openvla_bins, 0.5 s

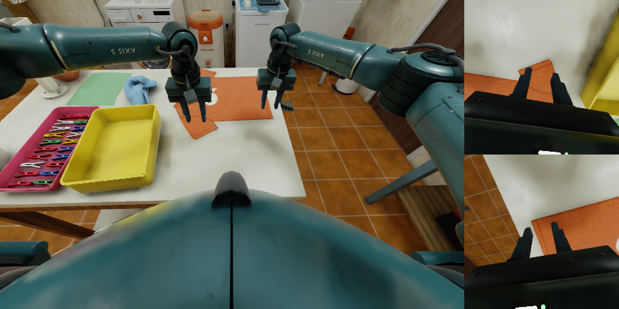R 133 -177 616, -1 58 81, -100 0 -2, 36. L -111 -115 534, 0 58 81, -100 2 -1, 36. Base. Head 0 55. Camera 1354, 0 -57 -82

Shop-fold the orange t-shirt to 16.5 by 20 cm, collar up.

128 141 153 128 128 128 84 122 142 169 128 128 128 84 128 128 128 128 128
